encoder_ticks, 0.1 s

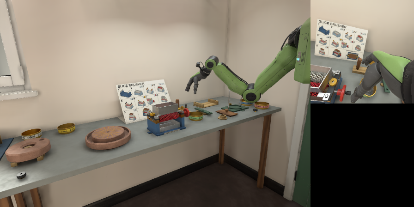R joints 29 19 107 -98 57, 598 -301 222, 28 20 -94, 59 -81 1, 96, tips 15 -12 123, 24 103 125, 7 106 125, -10 40 66. Torso joints 744. Base. Camera 382 836 438, 37 -89 -25, -93 -37 -5
2372,2268,3268,930,2698,96,15,-12,123,24,103,125,7,106,125,-10,40,66,744,0,0,2048

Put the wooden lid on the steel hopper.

2345,2305,3257,914,2695,79,15,0,124,24,93,126,7,94,125,-10,40,66,744,0,0,2048
